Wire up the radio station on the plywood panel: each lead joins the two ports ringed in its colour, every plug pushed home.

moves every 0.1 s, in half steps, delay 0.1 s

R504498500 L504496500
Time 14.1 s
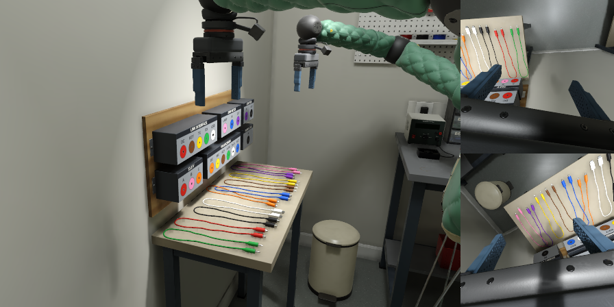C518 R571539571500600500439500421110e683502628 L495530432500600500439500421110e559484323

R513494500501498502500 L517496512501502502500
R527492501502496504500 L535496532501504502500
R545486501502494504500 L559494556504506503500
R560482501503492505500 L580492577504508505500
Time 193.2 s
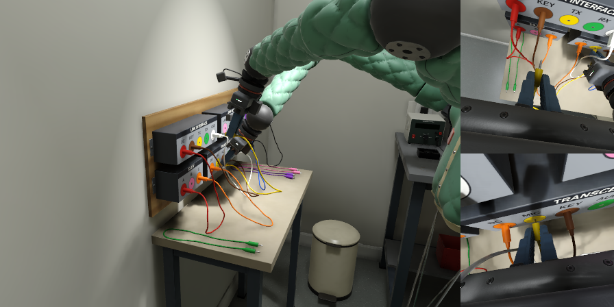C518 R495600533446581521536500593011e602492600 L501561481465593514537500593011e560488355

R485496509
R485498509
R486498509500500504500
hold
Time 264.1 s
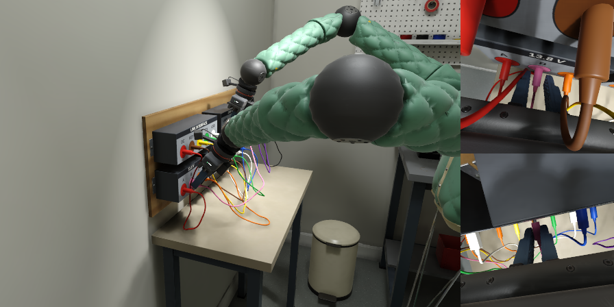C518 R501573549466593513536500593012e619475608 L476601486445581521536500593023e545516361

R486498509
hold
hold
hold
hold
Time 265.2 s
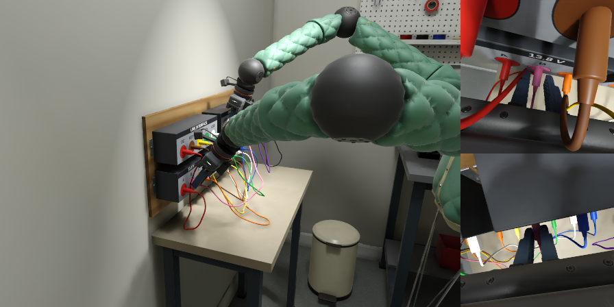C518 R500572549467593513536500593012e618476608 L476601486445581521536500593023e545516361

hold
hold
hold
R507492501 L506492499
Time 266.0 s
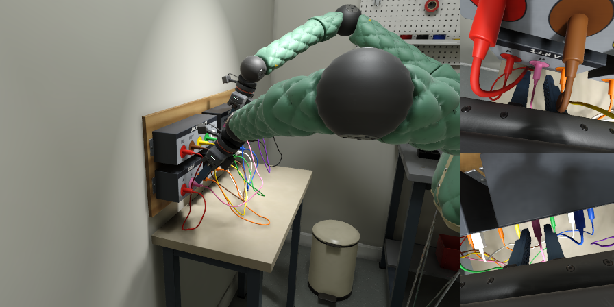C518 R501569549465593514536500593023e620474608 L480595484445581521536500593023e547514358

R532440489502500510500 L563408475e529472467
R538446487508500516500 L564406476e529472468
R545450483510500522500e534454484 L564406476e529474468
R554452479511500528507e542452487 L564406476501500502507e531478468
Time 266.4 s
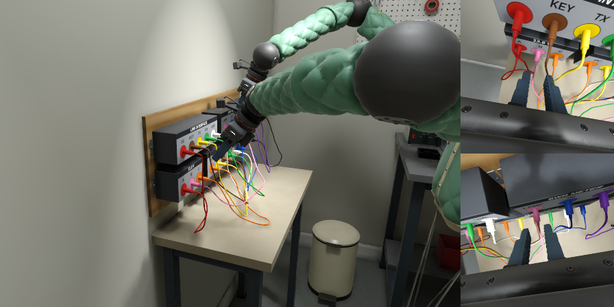C518 R509556546457589517536500593023e628465608 L493575479445580521536500593023e555507349

R570454474514500533500e540474510 L564406476505500511500e533486462
R581458471515500537540e539480513 L562404477508500521540e537494456
R587464468514500533540e539470497 L560410481510500526540e533500458
R588470465511500528529e533466485 L551420481510500526529e529504464
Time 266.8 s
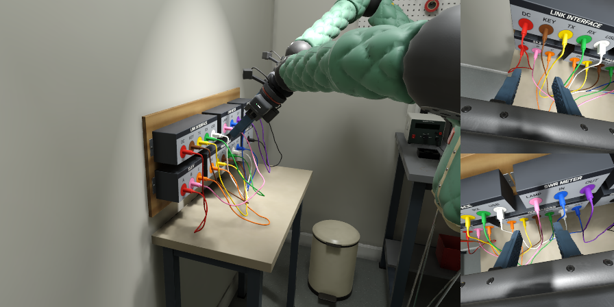C518 R524547540436573525536500593061e640456609 L507555474436573525536500593061e564503338

R574480470508500521500e520476486 L537438485508500521500e521504475
R554488479506500513500e509486491 L525458493504500514500e512502488
R530496493e499496494 L513478499
hold
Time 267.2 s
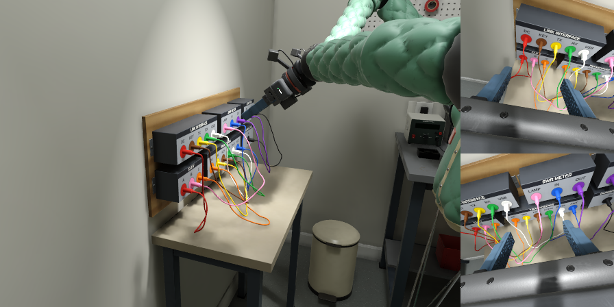C518 R538543534427562528536500593080e648449606 L514543471427562528536500593080e570503331

hold
R503496501
hold
L506496499
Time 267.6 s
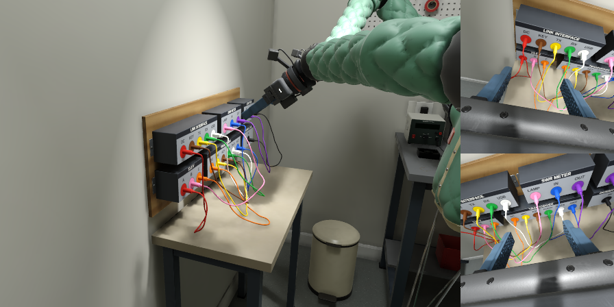C518 R538544535427562528536500593080e648449606 L514544471427563528536500593080e571503331

R506496499 L506496499
R506494499 L507496501
hold
hold
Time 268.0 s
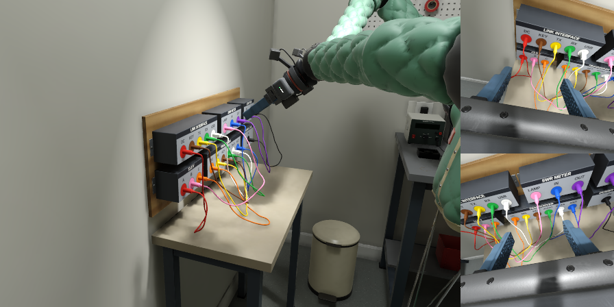C518 R539543534427562528536500593080e648449606 L515543471427563528536500593080e571503331

hold
L504496500
hold
hold
hold
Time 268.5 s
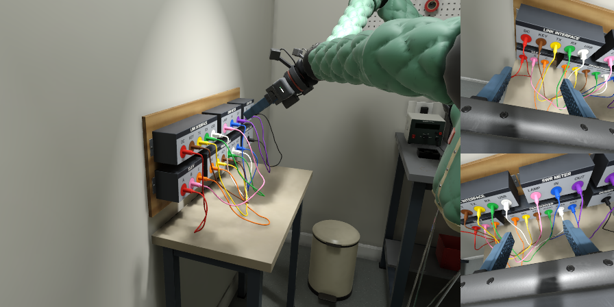C518 R539543534427562528536500593080e648449606 L515543471427563528536500593080e571503331

hold
hold
hold
hold
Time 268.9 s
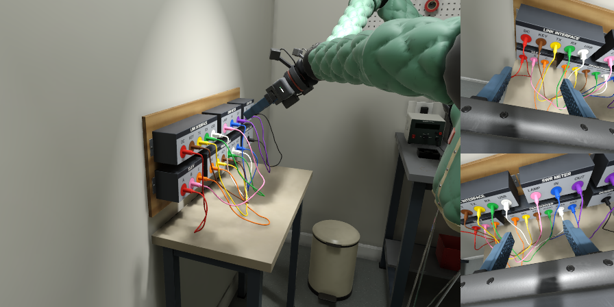C518 R539543534427562528536500593080e648449606 L515543471427563528536500593080e571503331

hold
hold
hold
hold
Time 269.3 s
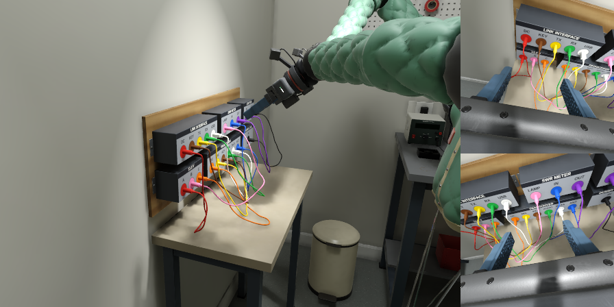C518 R539543534427562528536500593080e648449606 L515543471427563528536500593080e571503331

done
